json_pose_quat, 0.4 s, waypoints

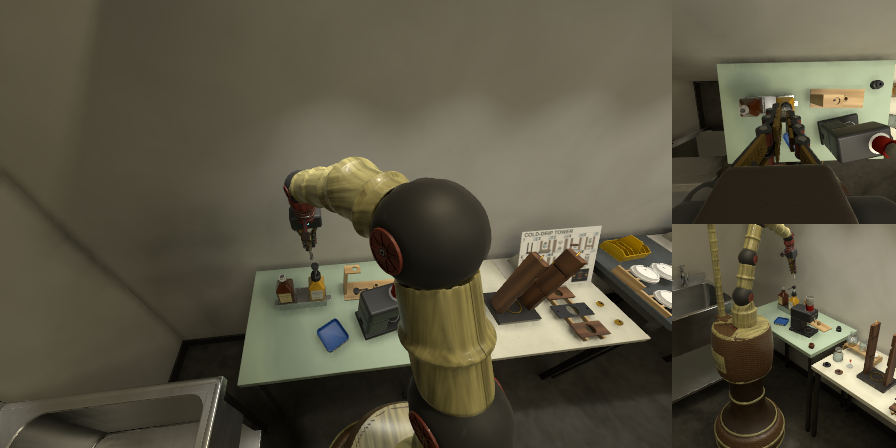R 627 225 1142, 21 -2 -98, 4 -100 3, 8. Base. Camera 61 187 1745, 73 -7 -68, -9 -100 0
{"arm": {"position": [0.627, 0.225, 1.142], "rotation": [0.011, 0.994, 0.021, 0.104], "gripper": 0.008}, "base": [0.000, 0.000, 0.000]}

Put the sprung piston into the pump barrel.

{"arm": {"position": [0.618, 0.322, 1.112], "rotation": [0.001, 0.990, 0.093, 0.108], "gripper": 0.000}}
